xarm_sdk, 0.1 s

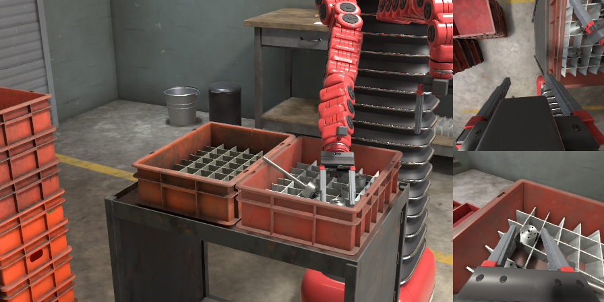R 832 125 871, 79 33 -52, 38 -93 0, 54. L 646 301 1017, 0 0 -100, 0 -100 0, 80. Camera 2069 531 1493, -81 -46 -36, -49 87 -2
right.set_servo_cartesian([831.7, 125.1, 871.5, -179.9, -58.9, 22.2])
right.set_gripper_position(574)
left.set_servo_cartesian([646.4, 301.2, 1016.9, 180.0, 0.1, 0.0])
left.set_gripper_position(850)

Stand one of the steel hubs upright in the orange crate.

right.set_servo_cartesian([832.3, 125.2, 871.7, -179.9, -58.9, 22.2])
right.set_gripper_position(212)
left.set_servo_cartesian([646.3, 301.0, 1017.1, 180.0, 0.1, -0.1])
